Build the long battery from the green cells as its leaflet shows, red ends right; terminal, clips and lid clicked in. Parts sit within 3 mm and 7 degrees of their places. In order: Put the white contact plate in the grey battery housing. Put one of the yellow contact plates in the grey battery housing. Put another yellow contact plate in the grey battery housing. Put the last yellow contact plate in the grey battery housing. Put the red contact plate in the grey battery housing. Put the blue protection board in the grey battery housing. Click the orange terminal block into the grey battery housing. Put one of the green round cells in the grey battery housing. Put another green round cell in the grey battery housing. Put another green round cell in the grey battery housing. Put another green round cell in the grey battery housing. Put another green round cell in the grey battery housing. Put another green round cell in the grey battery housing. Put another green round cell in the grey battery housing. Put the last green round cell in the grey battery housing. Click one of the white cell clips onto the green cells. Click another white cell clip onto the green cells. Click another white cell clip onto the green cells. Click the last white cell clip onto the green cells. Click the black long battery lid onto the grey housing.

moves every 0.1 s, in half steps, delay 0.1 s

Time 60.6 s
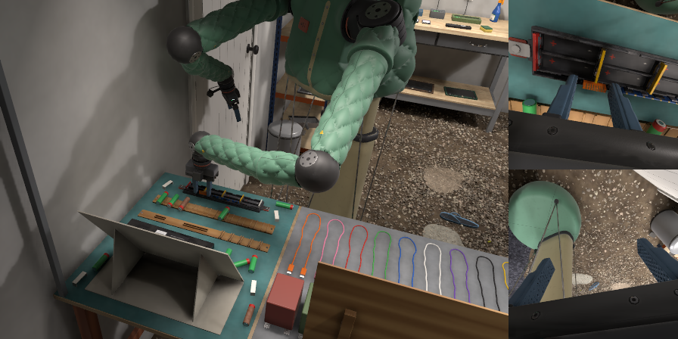C534 R490731701524596515465495593110e451611592 L463745566500600500594500466041e549654481

hold
L502482501
L503466497500496500538
L508458479500486500500
L518462455498472499500e530480473
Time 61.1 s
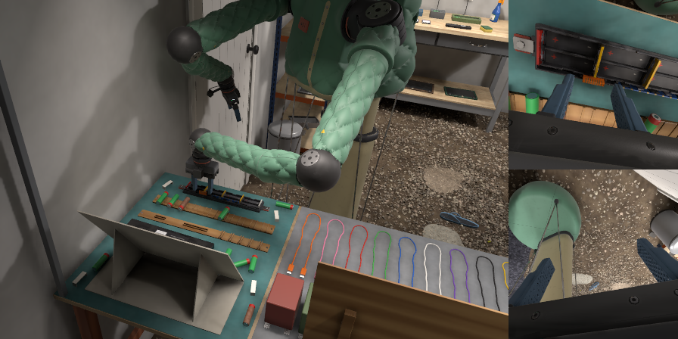C534 R490731701524596515465495593110e451611592 L463741565500600501595500468060e549653480

L527472422498454499500e558482461
L536486396500440500500e579488459
L542496379500432500500e594490458
L543498377500428500500e595488463
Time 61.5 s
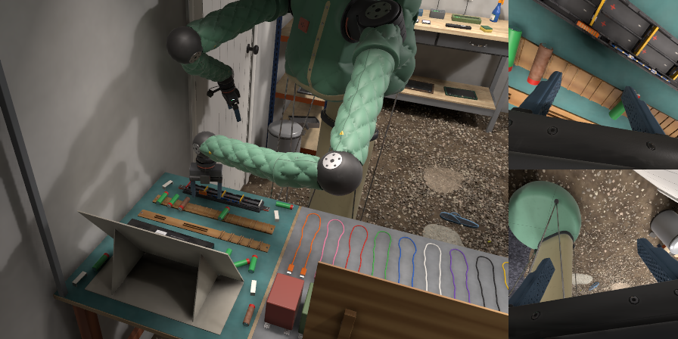C534 R490731701524596515465495593110e451611592 L469737547500600500600500503079e561649473

L541498376500428500500e591488468
L541500374498426499500e586488473
L541500376498428499500e581486476
L541498376498428499500e575484480
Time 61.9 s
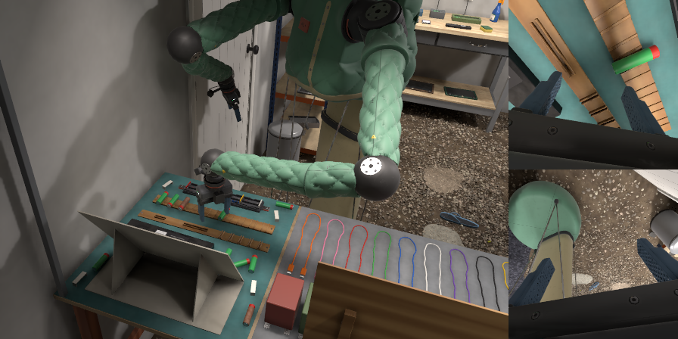C534 R490731701524596515465494593110e450612592 L478737522500600500585500552079e582646465

L540498380500430500500e571484483
L536498394500438500500e557484488
L532500409498448499500
L525498430498460499500
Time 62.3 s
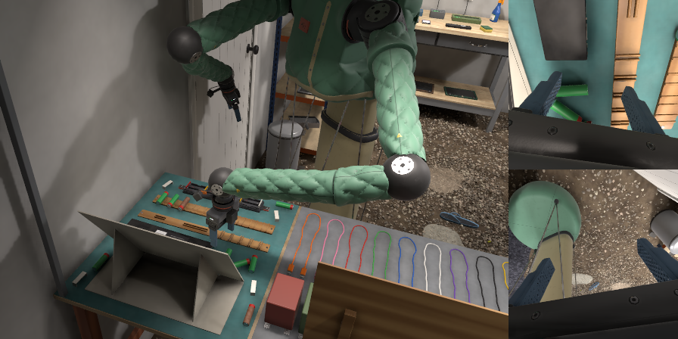C534 R490731701524596515465494593110e450612592 L485737497500600500552500585079e598642461

L516496455500472500500
L509496473500482500500
L505498489
hold
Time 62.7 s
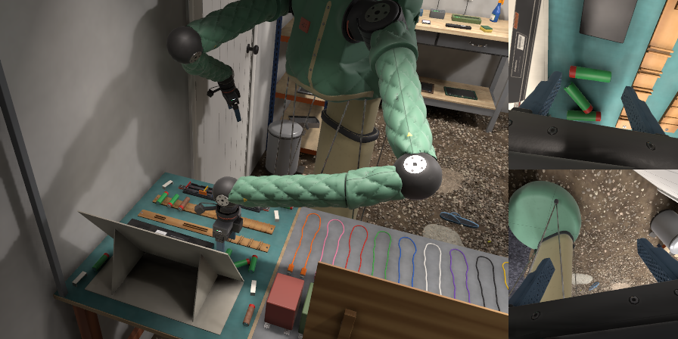C534 R490731701524596515465494593110e450612593 L488737488501600500535499594079e604640460

hold
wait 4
L499494504
hold
L501496502
